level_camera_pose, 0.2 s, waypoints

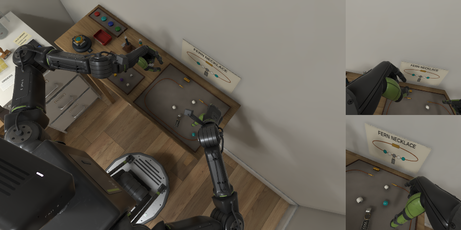R 120 827 265, -26 94 23, 65 0 76, 71, tips 15 -12 123, 15 104 124, 6 44 74, -10 40 66, -21 39 60. L -59 678 420, 74 66 -13, -27 12 -95, 5, tips 16 -31 123, 17 -60 124, 6 -43 74, -10 -40 65, -21 -39 59. Base. Camera 1795, -1 95 30, 100 1 0
R530707316474594523565500576071t500500500i500500500m500500500r500500500l500500500 L485669355574566487473512405005t500500500i500500500m500500500r500500500l500500500 B500500500

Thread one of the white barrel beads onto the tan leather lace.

R530707316474594523565500576072i500501500l500500501 L498685348559576472446511416015t499506502i498492502r500500501
